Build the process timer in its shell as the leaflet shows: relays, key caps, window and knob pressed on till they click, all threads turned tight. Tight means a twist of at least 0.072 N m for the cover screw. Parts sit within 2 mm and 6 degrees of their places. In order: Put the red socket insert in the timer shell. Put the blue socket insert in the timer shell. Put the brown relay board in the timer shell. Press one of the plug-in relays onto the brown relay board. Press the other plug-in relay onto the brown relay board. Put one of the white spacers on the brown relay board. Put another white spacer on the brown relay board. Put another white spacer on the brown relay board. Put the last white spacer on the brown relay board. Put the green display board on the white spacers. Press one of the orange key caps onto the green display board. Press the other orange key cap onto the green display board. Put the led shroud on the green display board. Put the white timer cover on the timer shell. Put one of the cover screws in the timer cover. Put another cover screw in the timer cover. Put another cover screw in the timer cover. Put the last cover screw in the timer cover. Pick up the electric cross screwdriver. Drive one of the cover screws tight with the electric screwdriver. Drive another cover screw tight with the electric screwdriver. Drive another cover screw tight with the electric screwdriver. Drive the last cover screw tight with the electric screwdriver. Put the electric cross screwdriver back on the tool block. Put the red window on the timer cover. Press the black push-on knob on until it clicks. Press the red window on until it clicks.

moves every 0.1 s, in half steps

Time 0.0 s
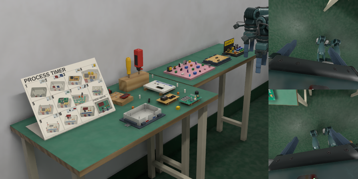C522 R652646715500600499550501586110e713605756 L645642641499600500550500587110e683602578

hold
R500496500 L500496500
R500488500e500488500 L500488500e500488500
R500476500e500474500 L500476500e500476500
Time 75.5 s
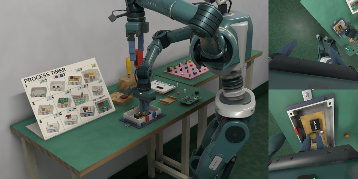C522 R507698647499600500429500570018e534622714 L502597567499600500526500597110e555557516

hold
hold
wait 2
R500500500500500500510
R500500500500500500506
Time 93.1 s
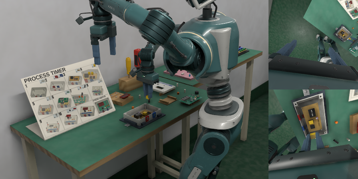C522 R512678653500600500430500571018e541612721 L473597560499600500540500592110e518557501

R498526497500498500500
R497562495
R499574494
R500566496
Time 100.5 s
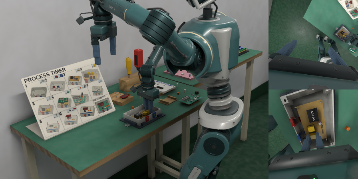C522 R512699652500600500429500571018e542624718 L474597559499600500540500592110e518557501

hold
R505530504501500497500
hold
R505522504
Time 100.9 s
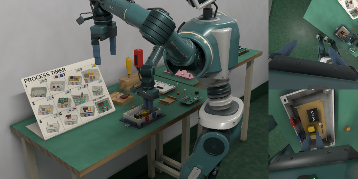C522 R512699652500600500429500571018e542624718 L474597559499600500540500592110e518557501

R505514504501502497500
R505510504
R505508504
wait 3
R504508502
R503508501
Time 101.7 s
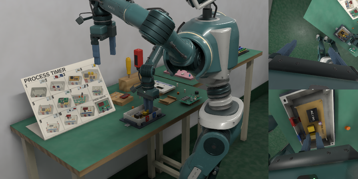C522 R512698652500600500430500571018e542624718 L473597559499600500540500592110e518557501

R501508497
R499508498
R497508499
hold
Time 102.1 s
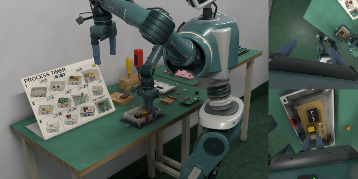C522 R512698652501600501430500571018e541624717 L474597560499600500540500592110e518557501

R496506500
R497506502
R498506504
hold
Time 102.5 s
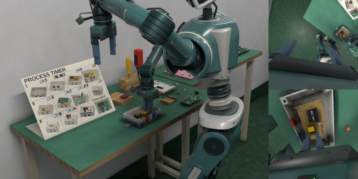C522 R512698652501600500430501571018e541624717 L473597559499600500540500592110e518557501

R500506504
R503506505
R505506504
R504508502
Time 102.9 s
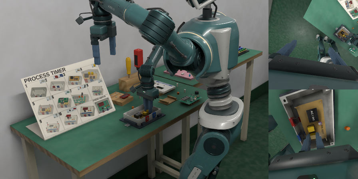C522 R512698652501600500430500571018e542624718 L473597559499600500540500592110e518557501

R505508501
R506508499
hold
R507508496
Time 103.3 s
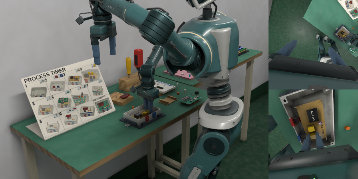C522 R512698652500600501430500571018e541624718 L473597560499600500540500592110e518557501

R506508494
R504506495
R501506495
R499508494
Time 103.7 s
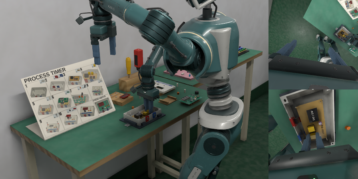C522 R513698652501600501430499571018e541624717 L473597560499600500540500592110e518557501

hold
R497506495
R495506496
hold
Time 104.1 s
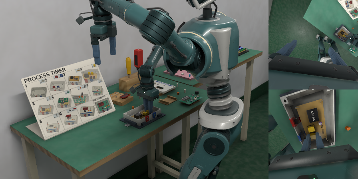C522 R512698652502600502430500571018e540624717 L474597560499600500540500592110e518557501

R492506498
R490506499
R489504502
hold
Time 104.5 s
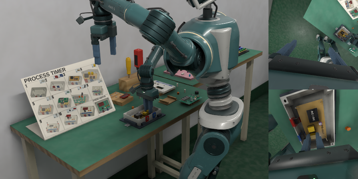C522 R512698652502600501430501571018e540624717 L474597560499600500540500592110e518557501

R490506503
R489504505
R491504505
R494506506
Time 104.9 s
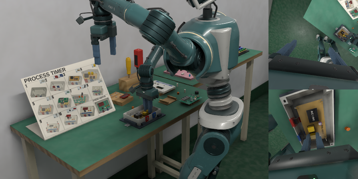C522 R512698652502600500429501571018e541624717 L474597559499600500540500592110e518557501

hold
R495506508
R497506511
R501506509
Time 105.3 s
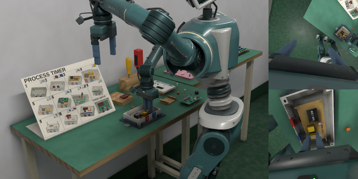C522 R512698652501600499429501571018e542624718 L473597559499600500540500592110e518557501

hold
R502506508
R505506509
R506508506
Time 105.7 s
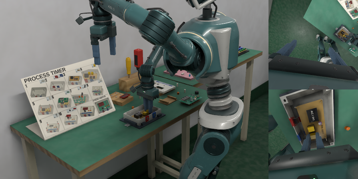C522 R512698652500600500430501571018e542624718 L473597559499600500540500592110e518557501

R504508502
R507508500
R506508499
R507508496
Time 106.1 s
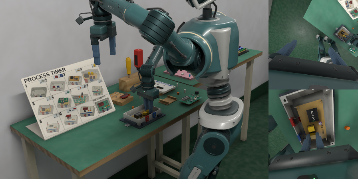C522 R512698652500600501430500571018e542624718 L473597560499600500540500592110e518557501

hold
R506508494
R503506493
R500508493
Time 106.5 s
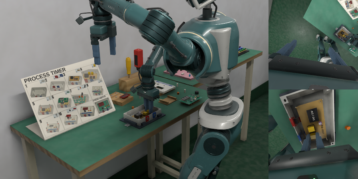C522 R513698652500600502430499571018e541624717 L473597560499600500540500592110e518557501

R499506494
R499506494
R498506492
R494506494
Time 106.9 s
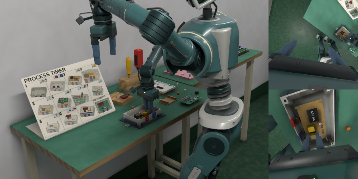C522 R512698652501600502430500571018e541624717 L474597560499600500540500592110e518557501

R493506497
hold
R492504498
R490504499
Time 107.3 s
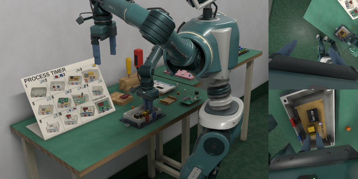C522 R512698652502600501430501571018e541624717 L474597560499600500540500592110e518557501

R489504502
R490504503
R492506502
R493504504
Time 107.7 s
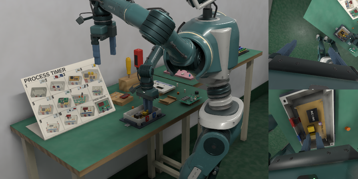C522 R512698652502600501430501571018e541624717 L474597559499600500540500592110e518557501

R495504503
R497506502
R497506499
R498506501501502502500
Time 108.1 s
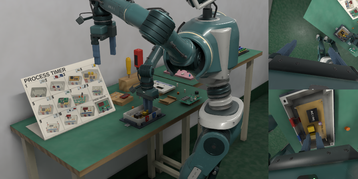C522 R512698652501600501430500571018e541624717 L474597560499600500540500592110e518557501

R498506501501504502500
R498506501498502501500
R500506500498496501500
R500506500500494500500
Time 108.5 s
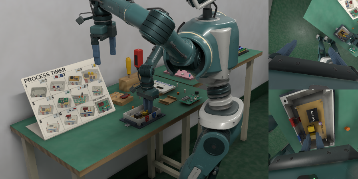C522 R512698652501600500429500571018e541624717 L473597560499600500540500592110e518557501

hold
R502506499500504500500
R502506499500508500500
R502506499500504500500
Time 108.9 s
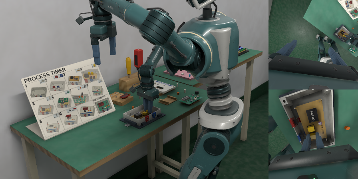C522 R512698652501600501431500572018e541625717 L473597560499600500540500592110e518557501

R503506501500496500500
R502506499500492500500
hold
R501506502499502498500
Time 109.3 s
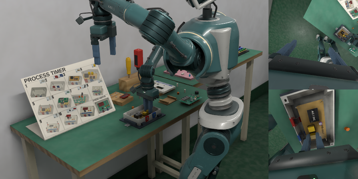C522 R512698652501600501429500570018e541624717 L473597560499600500540500592110e518557501

R504506502499508498500
R503506501500506500500
R503508501500498500500
R504508502500492500500
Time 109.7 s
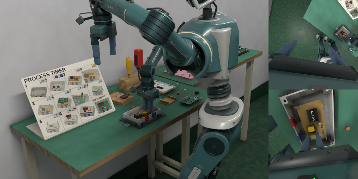C522 R512698652500600501430500571018e542625717 L473597560499600500540500592110e518557501

R505506501
R504506500499500498500
R502506499499506498500
R502508499499508498500
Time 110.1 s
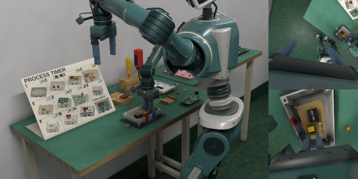C522 R512698652500600501430500572018e542625718 L473597560499600500540500592110e518557501

R503506498500502500500
R502506496500494500500
R498506497499492498500
R498506497499498498500
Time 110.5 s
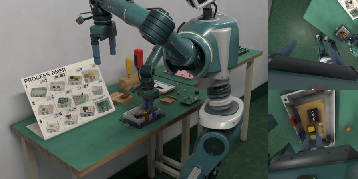C522 R512698652501600501429500570018e541625717 L474597560499600500540500592110e518557501

R499506498500504500500
R497506499500506500500
R497506502
R497506502498498501500
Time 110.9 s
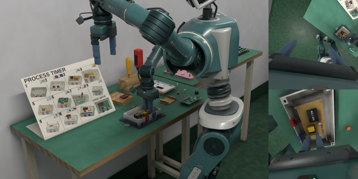C522 R512698652501600501430500572018e541625717 L474597560499600500540500592110e518557501

R498506504498494501500
R496506505
R499506505501502502500
R500506504501508502500
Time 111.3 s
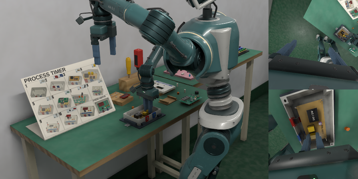C522 R512698652500600500430500571018e542625718 L473597559499600500540500592110e518557501

hold
R502506503502498499500
R505506504502494499500
hold
